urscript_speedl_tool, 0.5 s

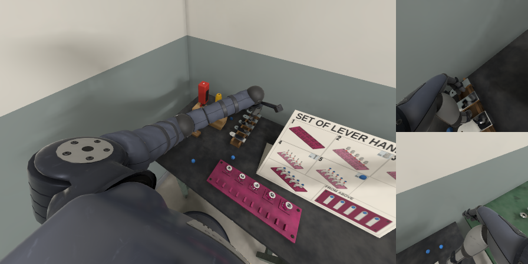R 827 330 38, -25 73 63, 97 17 18, 96, tips 15 -12 123, 21 106 124, 4 106 125, -13 107 122, -28 104 102. L 299 518 508, 0 100 0, -62 0 -79, 46, tips 15 -16 124, 23 -77 125, 6 -77 125, -10 -40 66, -22 -39 59. Base. Head 35 52. Camera 1457, 0 79 61, 100 0 0

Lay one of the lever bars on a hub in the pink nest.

speedl(in_tool([0.000, 0.000, 0.000, 0.00, 0.00, 0.00]), a=5) # right
rq_move(0) # right
set_thumb([0.000, 0.000, 0.000]) # right
set_index([0.000, 0.000, 0.000]) # right
set_middle([0.000, 0.000, 0.000]) # right
set_ring([0.000, 0.000, 0.000]) # right
set_little([0.000, 0.000, 0.000]) # right
speedl(in_tool([-0.001, 0.001, 0.033, 0.00, 0.00, 0.00]), a=5) # left
rq_move(174) # left
set_thumb([0.000, -0.011, 0.000]) # left
set_index([0.000, 0.016, 0.000]) # left
set_middle([0.000, 0.016, 0.000]) # left
set_ring([0.000, 0.000, 0.000]) # left
set_little([0.000, 0.000, 0.000]) # left
set_base([0.000, 0.000, 0.000])
set_head([0.00, 0.00])
